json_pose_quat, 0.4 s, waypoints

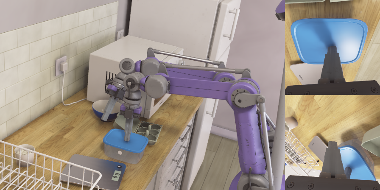R 590 158 1026, 8 56 -82, -58 -65 -50, 0. L 461 195 993, -5 13 -99, -98 -21 2, 0. Camera -33 1355 1771, 33 -85 -42, -90 -41 12
{"right": {"position": [0.590, 0.158, 1.026], "rotation": [0.293, -0.906, 0.302, 0.052], "gripper": 0.000}, "left": {"position": [0.461, 0.195, 0.993], "rotation": [0.037, -0.775, 0.629, 0.060], "gripper": 0.000}}

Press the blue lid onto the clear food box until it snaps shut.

{"right": {"position": [0.593, 0.153, 1.034], "rotation": [0.292, -0.906, 0.303, 0.052], "gripper": 0.040}, "left": {"position": [0.460, 0.194, 0.994], "rotation": [0.033, -0.774, 0.629, 0.061], "gripper": 0.040}}
